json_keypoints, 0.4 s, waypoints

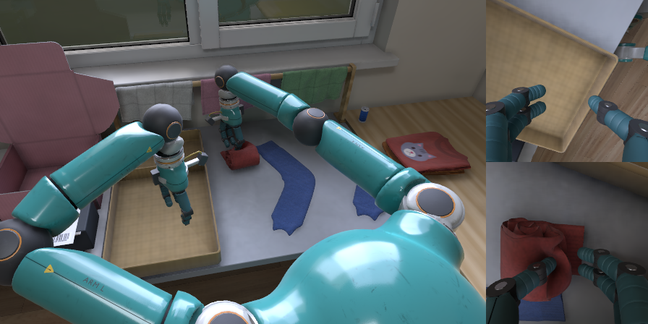R 697 -130 38, -9 -2 -100, 100 2 -9, 26, tips 0 -22 146, 12 21 147, -12 21 147. L 446 160 138, -1 0 -100, -100 0 1, 52, tips 0 35 145, 12 -34 146, -12 -34 147. Base. Camera -66 301 721, 64 -39 -65, -52 -85 0
{"right": {"points": [707.5, -127.7, 158.0, 674.0, -130.2, 40.5, 719.5, -129.3, 36.5], "thumb": [0.0, -21.8, 145.7], "index": [11.5, 20.8, 146.8], "middle": [-11.5, 21.1, 146.6]}, "left": {"points": [446.7, 159.3, 257.6, 409.9, 159.4, 137.8, 481.7, 159.6, 137.3], "thumb": [0.0, 35.1, 145.4], "index": [11.5, -33.8, 146.4], "middle": [-11.5, -33.8, 146.6]}, "base": [0.0, 0.0, 0.000]}

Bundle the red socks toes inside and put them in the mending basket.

{"right": {"points": [705.9, -128.0, 193.8, 672.0, -130.5, 76.4, 718.4, -129.5, 72.2], "thumb": [0.0, -22.3, 146.0], "index": [11.5, 21.7, 146.7], "middle": [-11.5, 21.5, 146.7]}, "left": {"points": [446.7, 159.2, 257.6, 409.7, 159.4, 137.8, 481.8, 159.6, 137.3], "thumb": [0.0, 35.3, 145.4], "index": [11.5, -34.1, 146.4], "middle": [-11.5, -34.1, 146.7]}, "base": [0.0, -0.1, 0.000]}
